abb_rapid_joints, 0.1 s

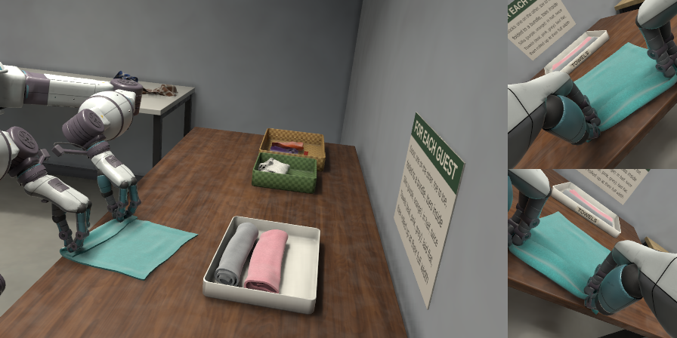R joints 135 50 -111 143 42 -87 105, 581 -124 828, 9 -2 -100, 99 -12 9, 0, tips 20 46 154, 30 66 156, 5 62 155. L joints 115 49 -88 135 41 -78 75, 620 54 826, 9 -2 -100, -96 27 -9, 0, tips 21 -48 154, 30 -65 155, 5 -64 154. Torso joints 292. Base. Camera 1093 -1069 1402, -10 94 -33, 99 14 9
T_ROB_R: MoveAbsJ [135.1,50.1,-110.6,142.8,41.6,-87.1,105.1], vmax, fine, tool0;
T_ROB_R: g_MoveTo 0.0;
T_ROB_R: Set_thumb [20.4,46.1,154.1];
T_ROB_R: Set_index [30.2,65.6,155.6];
T_ROB_R: Set_middle [5.0,61.5,154.9];
T_ROB_L: MoveAbsJ [115.1,48.8,-88.0,135.5,40.5,-78.1,74.6], vmax, fine, tool0;
T_ROB_L: g_MoveTo 0.0;
T_ROB_L: Set_thumb [20.8,-47.6,154.1];
T_ROB_L: Set_index [29.6,-65.0,155.3];
T_ROB_L: Set_middle [5.5,-63.8,153.9];
Set_torso [291.7];
Set_base [0.0,0.0,0.0];

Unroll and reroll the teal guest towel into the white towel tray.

T_ROB_R: MoveAbsJ [135.9,50.5,-109.2,141.3,46.6,-85.6,103.2], vmax, fine, tool0;
T_ROB_R: Set_thumb [22.5,63.6,148.2];
T_ROB_R: Set_index [29.3,54.7,151.6];
T_ROB_R: Set_middle [5.8,56.2,152.3];
T_ROB_L: MoveAbsJ [116.3,48.2,-87.3,133.7,45.8,-78.1,72.5], vmax, fine, tool0;
T_ROB_L: Set_thumb [22.9,-64.8,148.3];
T_ROB_L: Set_index [29.0,-52.5,150.4];
T_ROB_L: Set_middle [5.8,-60.5,152.3];
Set_base [0.1,-0.1,0.0];
